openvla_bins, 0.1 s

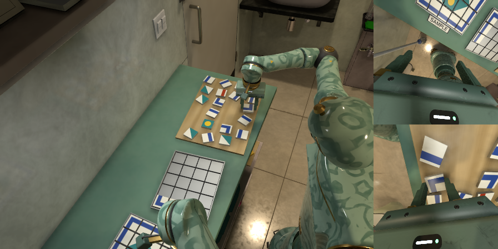R 262 -77 1259, 8 65 75, -97 -11 20, 43. L 8 308 681, 7 65 75, 16 -75 64, 110. Base. Camera 1801, -8 -66 -75

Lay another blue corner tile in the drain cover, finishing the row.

123 131 119 128 128 128 91 128 128 128 128 128 128 255 128 128 128
